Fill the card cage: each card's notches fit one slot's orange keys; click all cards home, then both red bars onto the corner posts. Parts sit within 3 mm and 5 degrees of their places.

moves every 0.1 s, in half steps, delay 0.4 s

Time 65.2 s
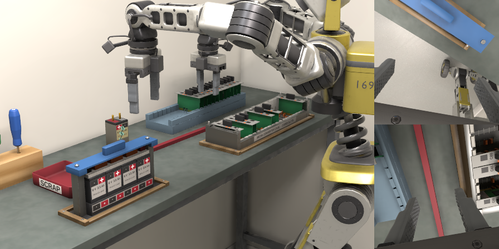C519 R516637745501600501577500436050e576578783 L474607611500600500535500594110e531552567

R471500570
R479500551500500500500
R485498533
R492498519
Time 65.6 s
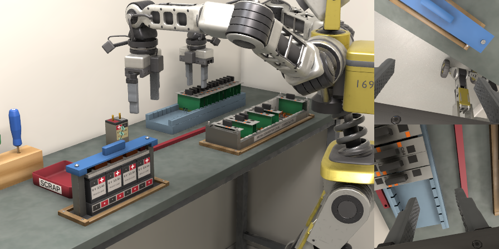C519 R507636766500600500577500436050e577579784 L474607611500600500535500594110e531552567

R497500508
hold
hold
R498518499
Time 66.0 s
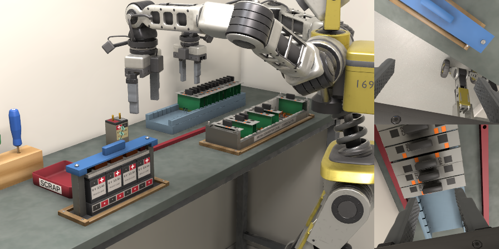C519 R502636778500600500577500436050e574580782 L474608611500600500535500594110e531552567

R497536498
R497544498
R498540499
R500532500
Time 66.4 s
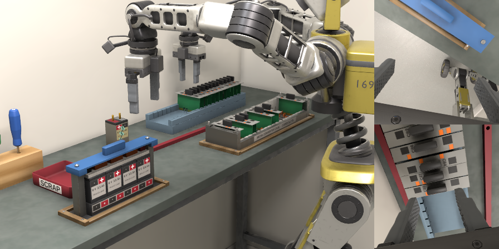C519 R502636779500600500577500436050e574580782 L474607611500600500535500594110e531552567

R500522500
hold
hold
hold
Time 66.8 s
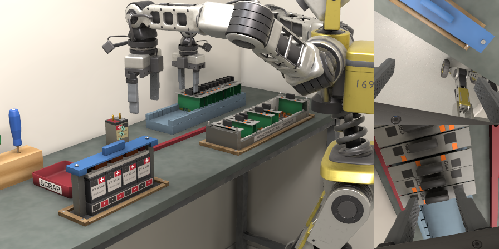C519 R502645779500600500577500436050e573584782 L474607611500600500535500594110e531552567

R500500500500500500460
R500500500500500500460
R500500500500500500460
hold
R500484500
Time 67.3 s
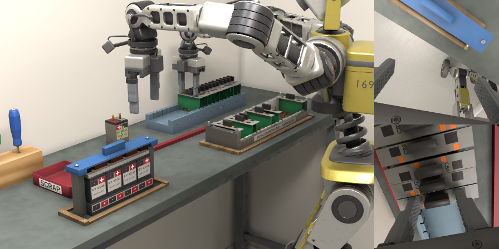C519 R502647779500600500577500436050e573585782 L474607611500600500535500594110e531552567

R501456498
R512428489
R531414475
R554418461e547458519
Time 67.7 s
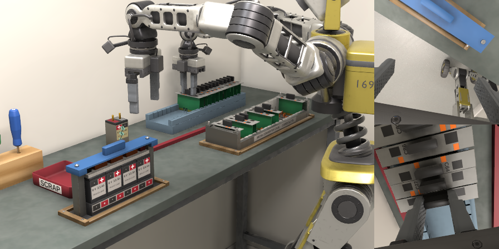C519 R502647779500600500577500436031e573585782 L474607611500600500535500594110e531552567

R575436454501500498500
R593462456
R605484463501500498500
R612500470502500497500
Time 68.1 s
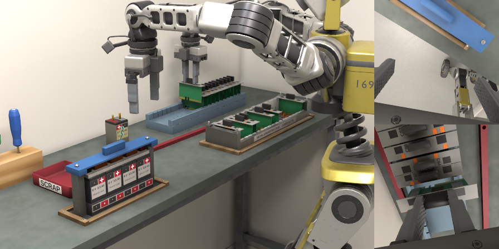C519 R504634776500600500577500436031e576579783 L474608611500600500535500594110e531552567

R615506474
R613506476501500496500
R615506477
R613508476
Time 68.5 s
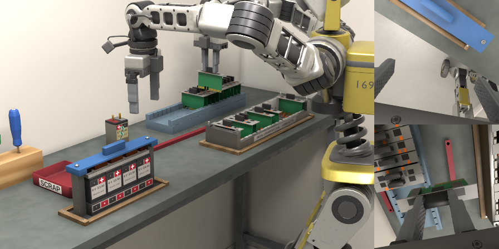C519 R523625767500600502577501436031e591575789 L474607611500600500535500594110e531552568

R611508477501500498500
R596514481
R575524484499502497500
R550530489
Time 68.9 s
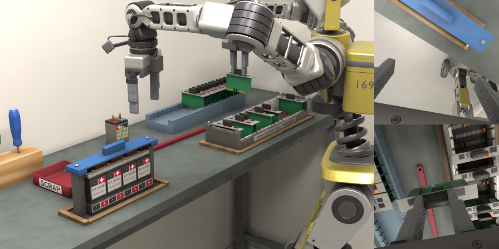C519 R547626762501600503577501437031e610579793 L474607611500600500535500594110e531552568

R525528495
R508520498
hold
R500502500
